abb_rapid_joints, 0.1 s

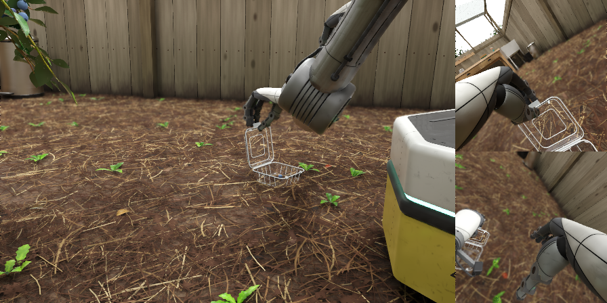R joints 89 47 -89 103 -125 67 -93, 621 -77 346, 0 0 -100, 100 0 0, 104, tips 9 -10 133, 25 112 135, 7 113 135, -11 113 131. L joints 29 15 -51 75 -34 -64 86, 719 110 154, 44 13 -89, -86 -24 -46, 8, tips 16 -38 134, 24 -62 135, 6 -62 135, -11 -62 132. Torso joints 134. Camera -268 798 407, 83 -49 -27, -51 -86 1
T_ROB_R: MoveAbsJ [88.5,46.9,-89.4,103.4,-125.2,66.8,-93.4], vmax, fine, tool0;
T_ROB_R: g_MoveTo 103.7;
T_ROB_R: Set_thumb [8.8,-9.9,133.1];
T_ROB_R: Set_index [24.9,112.2,134.9];
T_ROB_R: Set_middle [6.5,112.7,135.4];
T_ROB_R: Set_ring [-11.4,113.1,131.4];
T_ROB_L: MoveAbsJ [28.7,14.8,-50.7,74.6,-33.7,-64.0,86.4], vmax, fine, tool0;
T_ROB_L: g_MoveTo 8.0;
T_ROB_L: Set_thumb [16.4,-37.9,134.4];
T_ROB_L: Set_index [24.3,-62.2,135.3];
T_ROB_L: Set_middle [6.4,-62.1,135.2];
T_ROB_L: Set_ring [-11.0,-62.4,131.5];
Set_torso [134.5];

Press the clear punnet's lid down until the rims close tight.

T_ROB_L: MoveAbsJ [28.3,14.8,-51.0,74.3,-35.7,-63.8,87.9], vmax, fine, tool0;
T_ROB_L: g_MoveTo 2.8;
T_ROB_L: Set_thumb [16.4,-41.2,133.4];
T_ROB_L: Set_index [24.6,-59.8,134.2];
T_ROB_L: Set_middle [6.4,-61.5,135.2];
